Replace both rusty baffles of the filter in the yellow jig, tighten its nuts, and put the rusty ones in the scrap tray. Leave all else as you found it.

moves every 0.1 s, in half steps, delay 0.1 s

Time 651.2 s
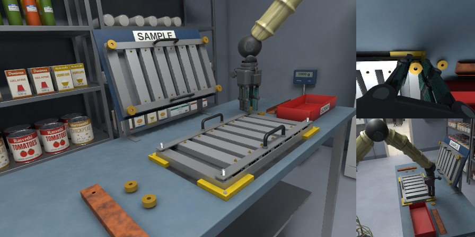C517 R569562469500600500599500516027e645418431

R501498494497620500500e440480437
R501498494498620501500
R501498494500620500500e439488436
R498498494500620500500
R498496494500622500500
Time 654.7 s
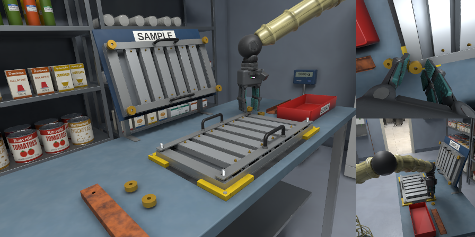C517 R569562468500600500402500480040e677451465

R500498500500504500481
R500500500500512500500
R499500498500546500500e495492496
R499498498500584500500
R500498500500602500500
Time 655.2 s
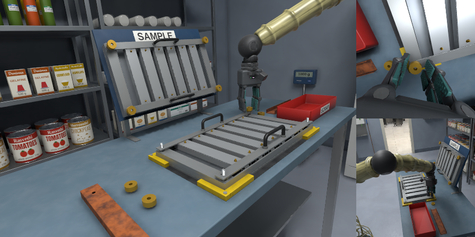C517 R569562468500600500400500505040e676449463

R499498498500608500500e482468481
R499498498500610500500
R500500497498610501500
R500500497500610500500e477464475
R500500497500612500494
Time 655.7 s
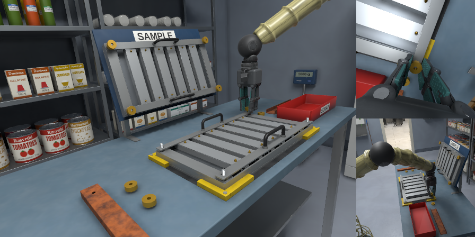C517 R569562468500600500451500587025e670439457

R500500497500614500500
R499500496500616500500e463458462
R499500496499616498500
R499500496497618500500
R499500496500618500500e451456449
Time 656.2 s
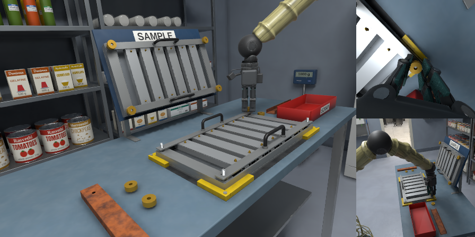C517 R569562468500600500552500585025e660428447

R499498496500620500500
R499498496498620501500
R499498496500620500500e442466440
R499498496500620500500
R499498496498622501500
